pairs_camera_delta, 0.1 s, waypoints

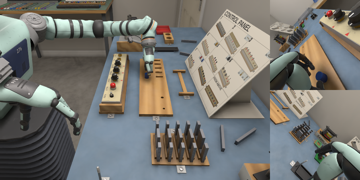R -159 69 353, 1 81 59, 100 0 -2, 81, tips 13 -10 103, 18 89 104, 3 90 105. L 56 -75 840, 1 81 58, -14 -57 81, 19, tips 14 -17 91, 14 -61 92, 6 -37 62. Base. Camera 457, -1 -81 -59

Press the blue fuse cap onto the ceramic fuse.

R: position x=+0 y=+0 z=+0 rotation rx=+0.0 ry=+0.1 rz=-0.2 | L: position x=+0 y=+0 z=+0 rotation rx=+0.4 ry=+0.1 rz=-0.3 grip=-1 thumb thumb_x=+0 thumb_y=+0 thumb_z=+0 index index_x=+0 index_y=-1 index_z=+0 middle middle_x=+0 middle_y=+0 middle_z=+0 | base forward=+0 left=+0 turn_left=+0.0
